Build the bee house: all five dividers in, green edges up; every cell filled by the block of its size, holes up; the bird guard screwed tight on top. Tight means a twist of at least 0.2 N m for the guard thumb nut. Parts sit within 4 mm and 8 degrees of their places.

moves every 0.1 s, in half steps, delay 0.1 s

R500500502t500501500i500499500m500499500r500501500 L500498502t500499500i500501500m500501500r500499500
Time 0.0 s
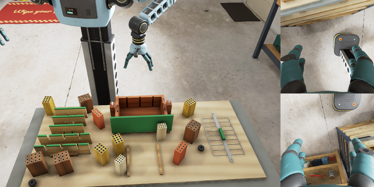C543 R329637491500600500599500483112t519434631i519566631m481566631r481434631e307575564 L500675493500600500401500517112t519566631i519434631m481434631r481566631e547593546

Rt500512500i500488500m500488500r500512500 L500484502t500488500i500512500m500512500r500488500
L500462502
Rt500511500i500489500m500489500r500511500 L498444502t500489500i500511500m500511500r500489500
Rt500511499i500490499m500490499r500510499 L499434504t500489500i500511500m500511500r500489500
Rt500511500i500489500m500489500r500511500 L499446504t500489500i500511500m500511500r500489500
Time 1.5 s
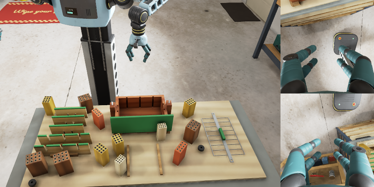C543 R329636491500600500599500483029t519478631i519523632m481523632r481477632e307575564 L500663493500600500401500517054t519536631i519465631m481465631r481535631e546589551

R501500504t500501500i500498500m500498500r500502500 Li500498500m500498500
hold
hold
B501501501
B504505506
B511512514
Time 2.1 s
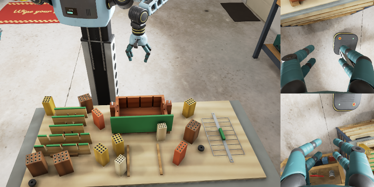C543 R329637491500600500599500483026t519479631i519521631m481521631r481479631e307575564 L500663493500600500401500517059t519538631i519462631m481462631r481538631e546589551

B519521524
B526529534
B531536542
B536543549
B540548554
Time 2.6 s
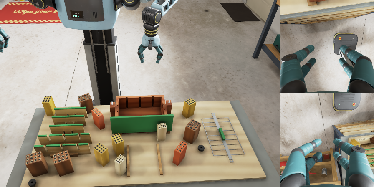C543 R344637474500600500600500491026t519479631i519522631m481522631r481478631e320575541 L515663489500600500400500509059t519538631i519462631m481462631r481538631e559589550

B543551558
B544553561
B545553561
B544552559
B541549556
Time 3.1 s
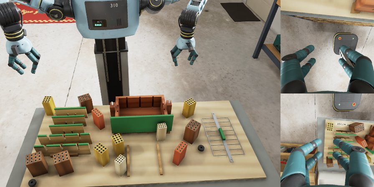C543 R396637431500600500599500514026t519479631i519522631m481522631r481478631e354575494 L559663484500600500401500486059t519538631i519462631m481462631r481538631e586589554

B538545552
B533539545
B528532537
B522525529
B515516520
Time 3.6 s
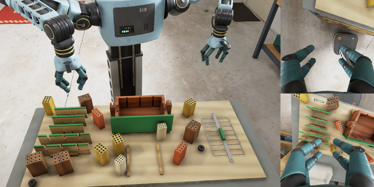C543 R441636408499600500595500530026t519479631i519522631m481522631r481478631e389575462 L592664488500600500405500470059t519538631i519462631m481462631r481538631e607588561

B507508509
hold
hold
hold
hold
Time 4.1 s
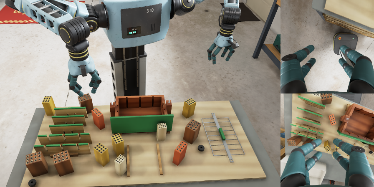C543 R453636403500600500594500535026t519479631i519522631m481522631r481478631e397576456 L600663490500600500406500465059t519538631i519462631m481462631r481538631e611589563

hold
hold
R490496500
R473494495498498498500
R452490485494496499500e481508518
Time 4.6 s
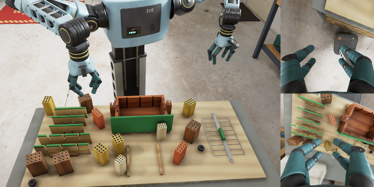C543 R453636402500600500594500535026t519479631i519522631m481522631r481478631e398575455 L601663489500600500406500465059t519538631i519462631m481462631r481538631e612589563

R432488477491496498500e473510528
R413488473491494498500e466516535
R396492472491490496500e459528539
R385500476491484496500e455540542
R380510480491480496500e455550540
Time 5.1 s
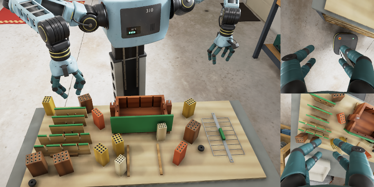C543 R441635398502600496593500538026t519479631i519522631m481522631r481478631e391579462 L601663490500600500406500465059t519538631i519462631m481462631r481538631e612589563

R383526485493474497500e458562533
R396542489497466496500e462570524
R413556491499458496500e470578512
R434566489499450496500e478582500
R458572486500444498500e487584486
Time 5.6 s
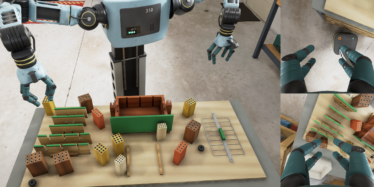C543 R416639394509599492584497554026t519479631i519522631m481522631r481478631e382593469 L600663490500600500406500465059t519538631i519462631m481462631r481538631e612589563

R482572481500438500500e496578472
R501566477501432504500e506566460
R517558474499430506500
R525544472498430511500
R527532470498434513500e523528452 Le500502500
